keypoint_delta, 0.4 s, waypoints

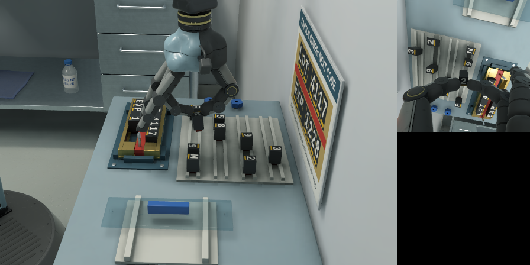R 6 469 846, 4 100 -1, -99 4 -14, 12, tips 0 -19 158, 30 107 170, 0 17 160, -30 99 175. Base. Camera 572, 1 52 85, 100 -2 0

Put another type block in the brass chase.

R432500532464501513504498490t500504498i500491504m500492496r500497502 B499500500
